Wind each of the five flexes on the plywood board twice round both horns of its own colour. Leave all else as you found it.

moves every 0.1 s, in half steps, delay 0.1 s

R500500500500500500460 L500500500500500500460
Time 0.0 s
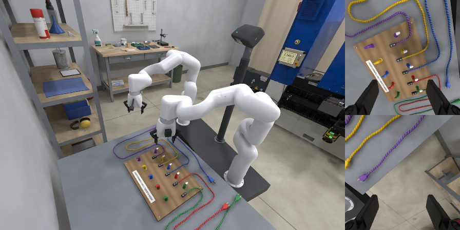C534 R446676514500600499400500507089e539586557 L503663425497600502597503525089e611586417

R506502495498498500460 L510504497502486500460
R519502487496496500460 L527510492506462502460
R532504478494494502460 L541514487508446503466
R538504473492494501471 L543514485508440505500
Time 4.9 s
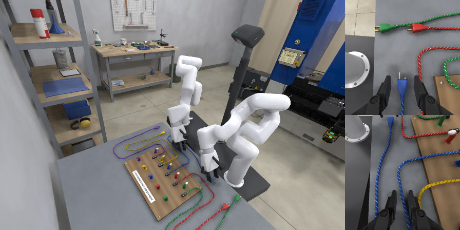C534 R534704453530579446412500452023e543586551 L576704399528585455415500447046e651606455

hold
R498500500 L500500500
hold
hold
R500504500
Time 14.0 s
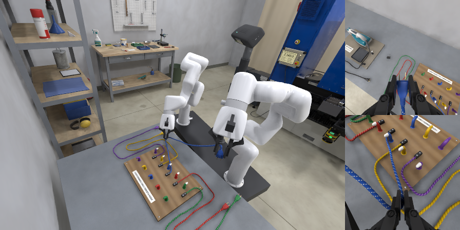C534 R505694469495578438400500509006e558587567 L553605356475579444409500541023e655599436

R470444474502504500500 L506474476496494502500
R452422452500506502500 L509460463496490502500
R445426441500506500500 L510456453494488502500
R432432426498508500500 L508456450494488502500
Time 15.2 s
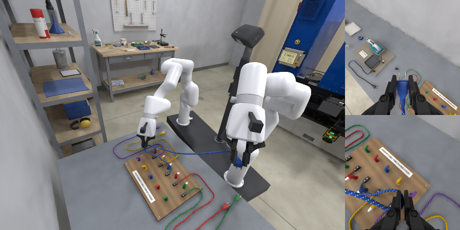C534 R473675421491579440401500515006e523592541 L558588332486574434402500522023e641591432

R493544393498494500500 L508498477500494500500
R496558405498494500500 L499510484
R496566423498496502500 L493518491
R496574448 L488522499500502500500e508502495
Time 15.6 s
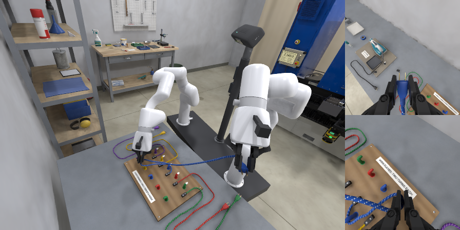C534 R471686402493579439401500511006e513603526 L559589328487574434402500519023e640590431

R497576466498498502500 L490522501
R502568470 L496516500
R511556465500496500500 L498510496
R528530454500494502500 L511500491500498500500
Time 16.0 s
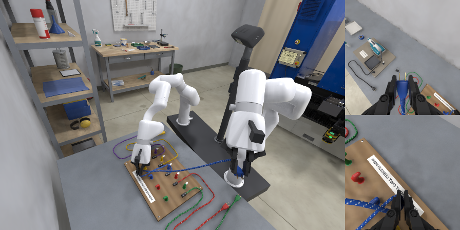C534 R472700395495579439400500509006e509612518 L557592328487574434402500520023e641591431

R538510449500492502500 L519490485500494500500
R554500458498490502500 L525482484500492500500
R562498473498490500500 L527476484500492500500
R563484491498492500500 L531472486500490500500
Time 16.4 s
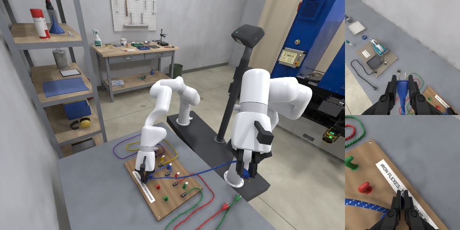C534 R481701388498579439400500503006e511615513 L562590325490574433401500515023e640590430

R566468505498492500500 L531468486500490500500
R559458521498494500500 L529472488500492500500
R554458526498494498540 L527474488500492500500
R555448508496490500540 L521470486500494500500
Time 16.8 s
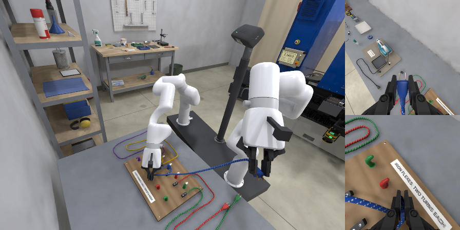C534 R487696393498579439400498500007e514608518 L568584322494573432400500509023e639590430

R567436485494482504540 L514466481500494498500
R585404467489476507540 L518456471500492500500
R606370452485470509531 L521446468498492500500
R504498502500500500493 L503508510500502500500
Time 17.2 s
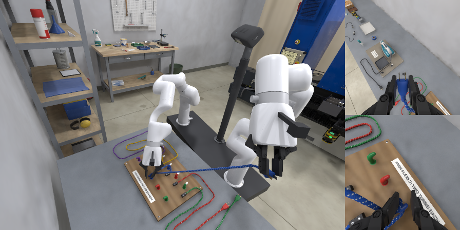C534 R486696392497579438401490493042e514609517 L570576317497574433400500504024e633588426

hold
L496520520
R472528518
L498504502
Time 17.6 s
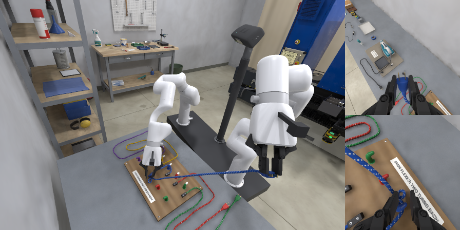C534 R486696393496578438400492497028e514608518 L569580320496574433400501506023e635589428

hold
hold
hold
L500500500
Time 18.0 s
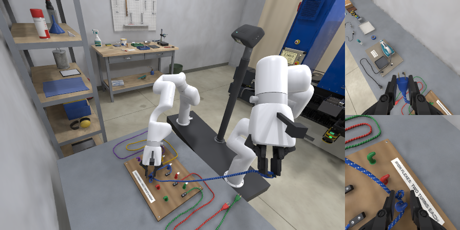C534 R487696393497579438400493496029e514608518 L570580320496574433400500506023e636589428

R502500500
hold
hold
hold
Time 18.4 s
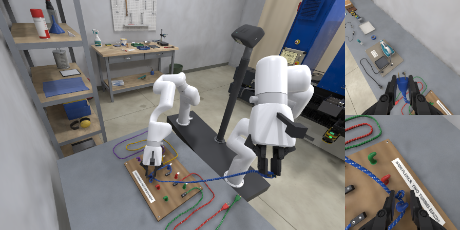C534 R487696393497579438400493496029e514608518 L570580320496574433400500506023e636589428

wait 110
R500496500
R504482506
R509460509500500500526 L500498500
R524434506498496502500 L502494496500498500500
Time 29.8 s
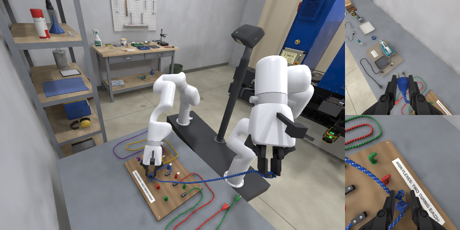C534 R488693394497579438400493496029e515606520 L570580320496574433400500506023e636589428

R536422497496490504500 L503490492
R550414480491482507500 L505488490498496500500
R559414465489476509500 L505488492498496500500
R566416455489474509500 L505488492498496500500
